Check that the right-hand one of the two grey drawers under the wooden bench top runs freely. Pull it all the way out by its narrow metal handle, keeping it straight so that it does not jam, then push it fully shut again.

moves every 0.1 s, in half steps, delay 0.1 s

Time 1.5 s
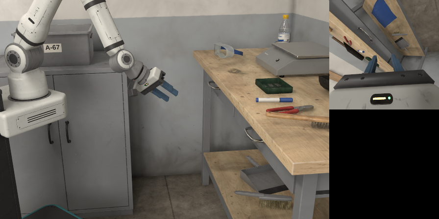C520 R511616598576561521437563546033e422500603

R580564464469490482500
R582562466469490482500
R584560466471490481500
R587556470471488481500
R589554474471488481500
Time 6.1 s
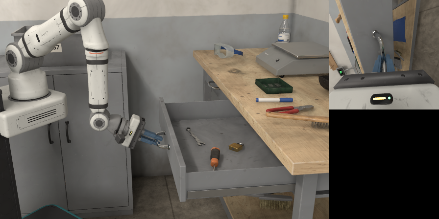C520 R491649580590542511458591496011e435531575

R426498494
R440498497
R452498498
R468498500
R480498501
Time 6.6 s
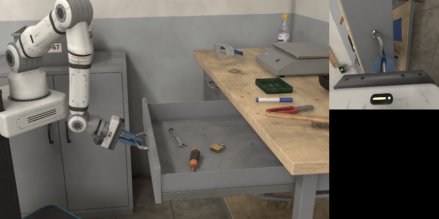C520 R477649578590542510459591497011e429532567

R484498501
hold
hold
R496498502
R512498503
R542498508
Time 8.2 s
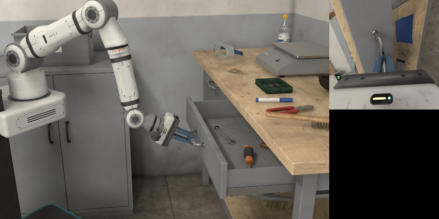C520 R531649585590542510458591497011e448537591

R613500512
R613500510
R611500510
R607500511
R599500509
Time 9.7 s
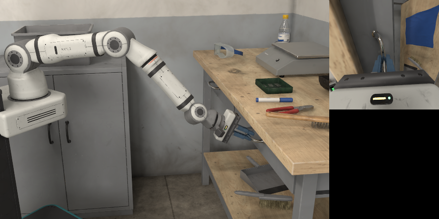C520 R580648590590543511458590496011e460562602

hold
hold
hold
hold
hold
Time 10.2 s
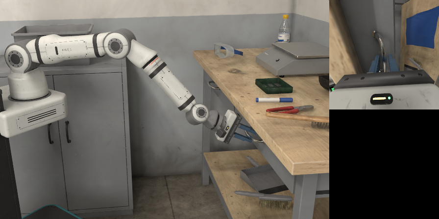C520 R581649591590542510458591496024e460563602

R494496498500500500509
R484494497
R462486496
R436480493
R419478492
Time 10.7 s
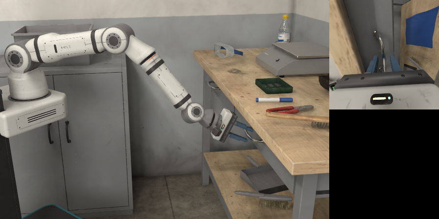C520 R573646590590542510458591496033e458555601

R413482490
R413486490500498502540
R414488492500498502540
R425492492500500500540
R448496495500500500540
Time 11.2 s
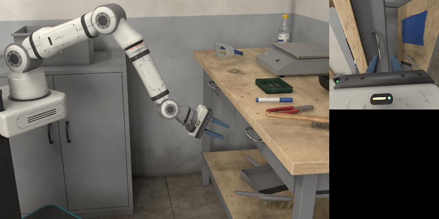C520 R551642587590542510458591495045e451539597

R472500497500500500532
hold
R498500500
hold
hold
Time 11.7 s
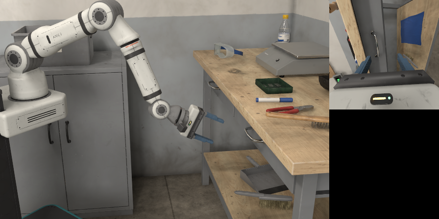C520 R548642587590542510458591495077e450537596

hold
hold
hold
hold
hold
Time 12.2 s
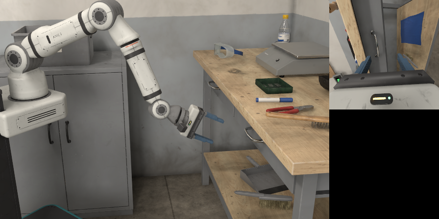C520 R548642587590542510458591495077e450537596

hold
hold
hold
hold
hold
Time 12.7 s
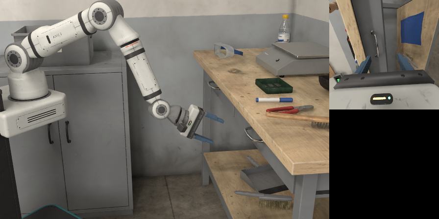C520 R548642587590542510458591495077e450537596

done
